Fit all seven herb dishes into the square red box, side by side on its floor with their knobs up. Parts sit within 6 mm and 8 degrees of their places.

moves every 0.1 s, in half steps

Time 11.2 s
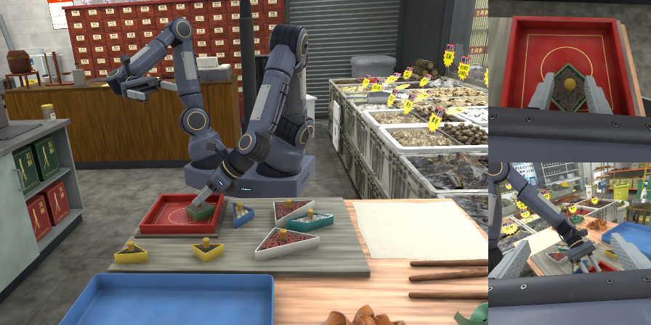C520 R431541534574507433433508426103e435500624 L458612491427568513518500598040e528510522

R502498502500500500460 L519436492498496500500
R500498502500500500460 L535428483500494500500
R502498502500500500466 L554424473500490502500
R502500502 L569426466500486502500
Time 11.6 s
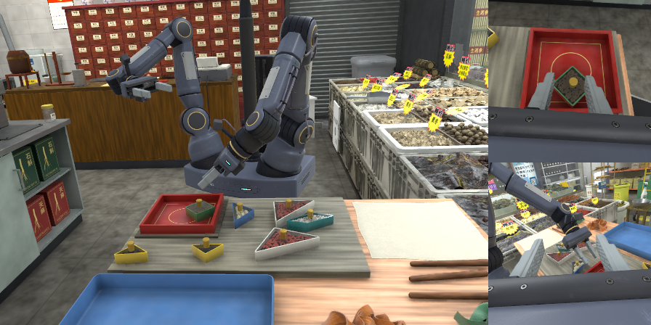C520 R431541534574507433433508426070e435500624 L465597487427567509513501599040e537505532

L577434463500484502500
L577448463500484502500
R502502498 L579466461498484502500
R505508489500502502500 L579482461498484502500
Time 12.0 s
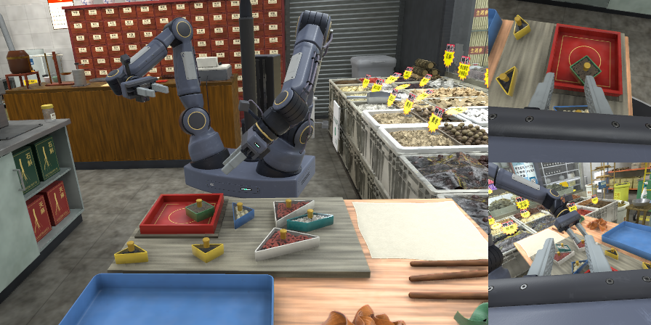C520 R431542534574507433433508426040e434500624 L482586478425566499500501600040e548503539

R514520473505504506500 L579492461500484502500
R522534454507506507500 L581496458500484502500
R528548437509508509500 L579500461500484502500
R530554429511510511500 L577500461498484502500
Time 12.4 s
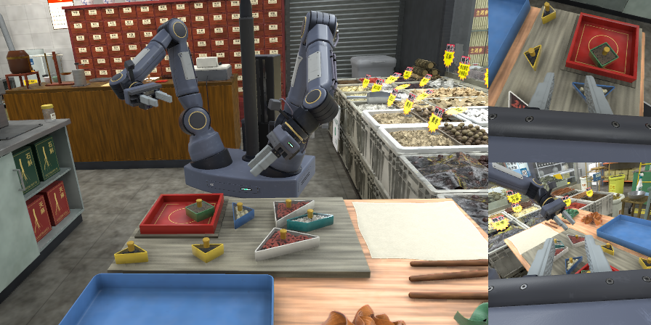C520 R435549524571514431430508429040e428501622 L499585469424565490488501599040e552503539

R531556425513510511500 L577500461498484502500e497504488
R533556423513510511500 L579498461500484502500
R531556425511510511500 L575498463500484502500
R533556425511510511500 L579498461498484502500
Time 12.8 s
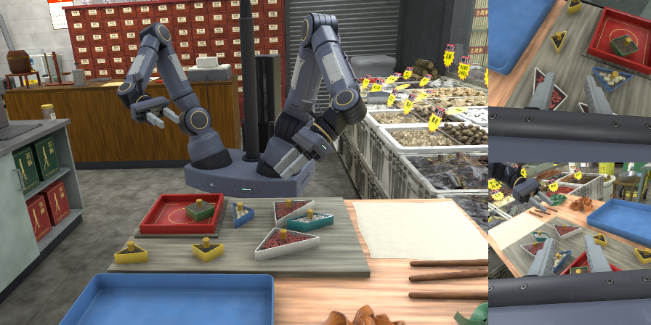C520 R442562506565526428424508435040e412505614 L517584459425563480475501597040e552504536

R533556425511510511500 L579500461498484502500
R531556423511512511500 L579500461500484502500
R531558425513512513500 L579498463500484502500
R533556425513510513500 L577498463498484500500
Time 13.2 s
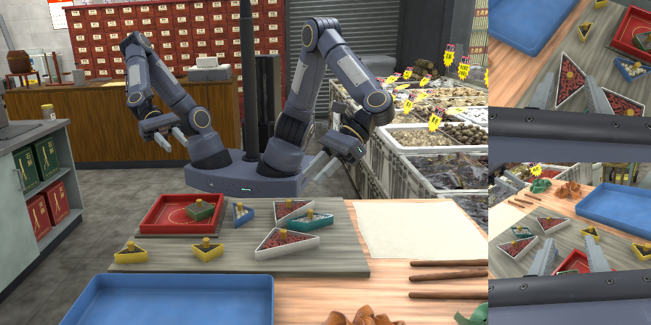C520 R449574489556538426419507442040e399512597 L534585450427562471464501593040e552507530

R533556425511510511500 L579498461498484502500
R531558423511510511500 L579498461500484502500
R531556423511510511500 L577500463500484502500
R531556425511510511500 L579498463498484502500
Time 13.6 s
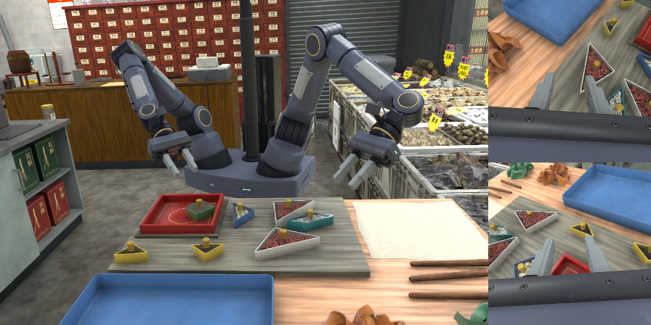C520 R456587472548548427415506448040e399518576 L551585441430561463453501588040e554512521

R533558423511510511500 L581498460498482502500e512532457
R531554425511510511500 L575498463498484502500
R531558423513512513500 L577498463498484502500
R531554427511510511500 L573498465498484502500
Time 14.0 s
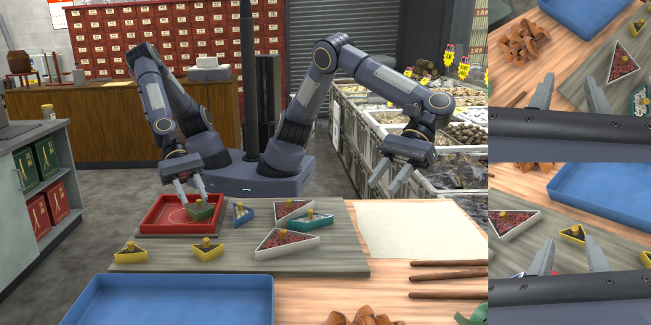C520 R463600454538559429411503455040e420519556 L569585432435560454442500582040e558520513

R526544435509508509500 L560498470500488502500
R519538446509508509500 L546496478500490500500
R513522467 L527498487498494500500
R507510485500502504500 L512496497498496500500
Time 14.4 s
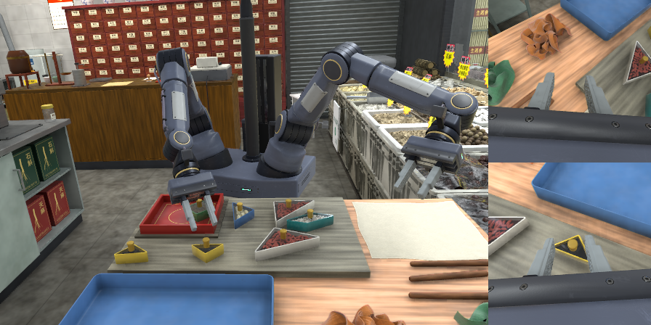C520 R468609443531565431409500459040e441523546 L579585427438559449437500577040e562525508

R498502496500502502500 L502496500
hold
hold
hold
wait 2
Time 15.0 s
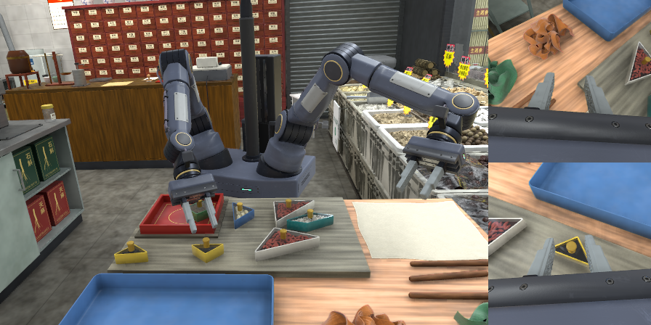C520 R468609442530566431408500460040e443524545 L580585426438559448436500577040e562525508

L496496504
R498498504 L494496505
hold
R498498504
hold
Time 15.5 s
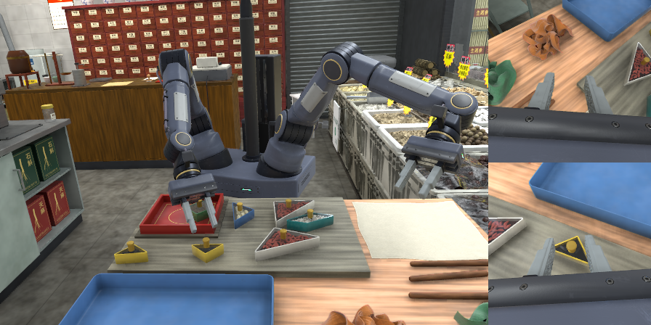C520 R468609442530566431408500460040e443524545 L579584426438559448436500577040e562525509

hold
R500508500
R502518496
R501526492
R501526492
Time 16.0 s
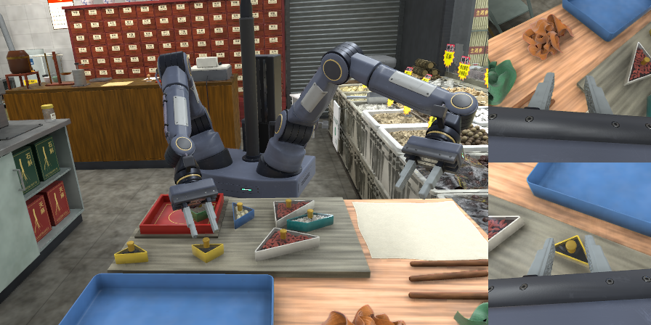C520 R469613441530566431408500460040e442526543 L579584426438559448436500577040e562525509

R503522494
R500516496500502500460
R500508500
R500502502
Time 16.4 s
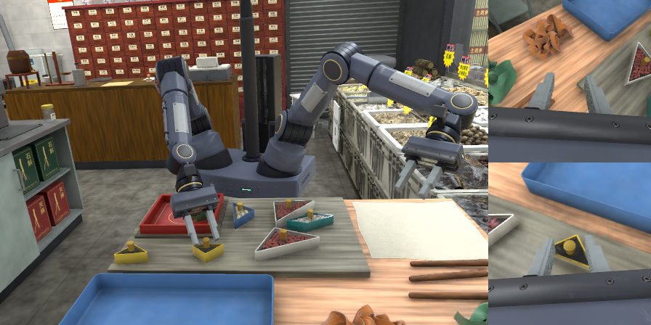C520 R469617439530566431408500460040e441529541 L579584426438559448436500577040e562525509

R500500502
hold
hold
hold
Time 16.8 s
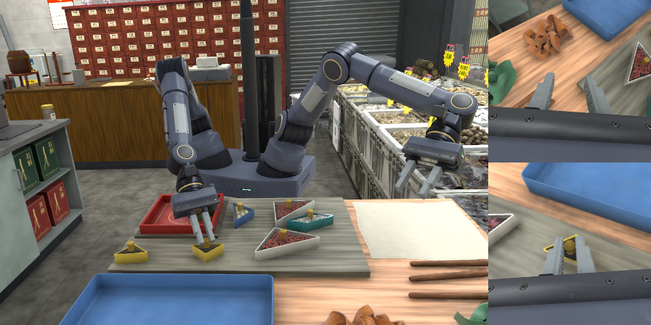C520 R469617439530566431408500460015e441529540 L579584426438559448436500577040e562525509

R498492502
R498480504
R497456510
R494436519
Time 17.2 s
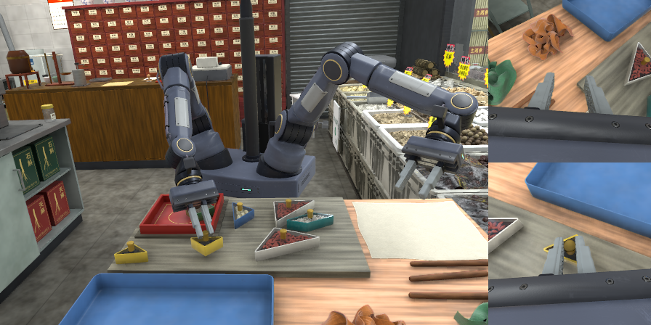C520 R469611440530566431408500460015e443526543 L579585426438559448436500577040e562525509

R486428541
R476436564
R467456583500502498500
R465482596
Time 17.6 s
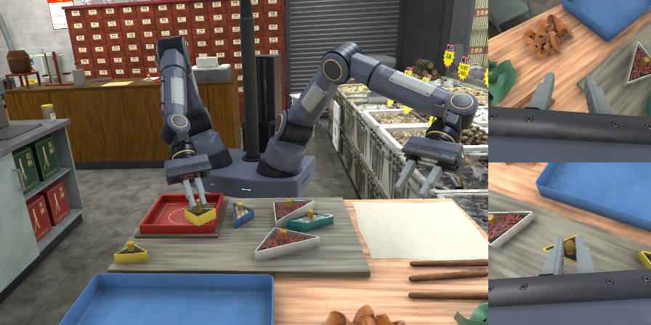C520 R464599455529565430408500461015e440514556 L579584426438559448436500577040e562525509

R463496600500502500500
R461498602
R463500602500502500500
R463502604500502500500
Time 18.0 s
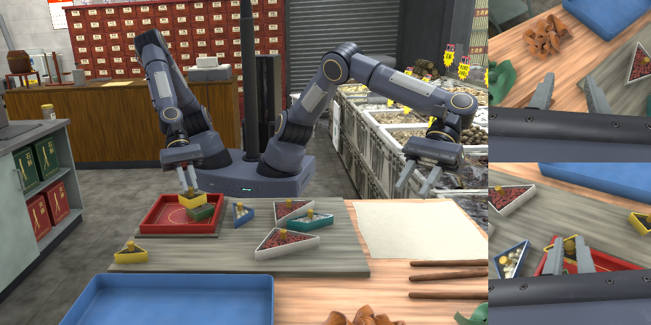C520 R457599474528565430407500463015e420509571 L579584426438559448436500577040e562525508

R463506600502502500500
R467512595502502500500
R473524577500502500500
R479532556
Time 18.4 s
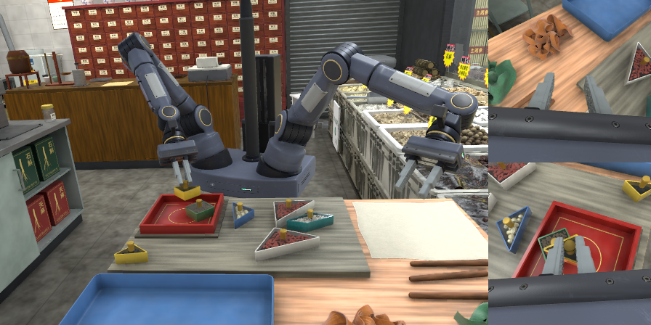C520 R449603495527566429407500464015e402512585 L579584426438559448436500577040e562525508

R487526533
R495516514
hold
hold
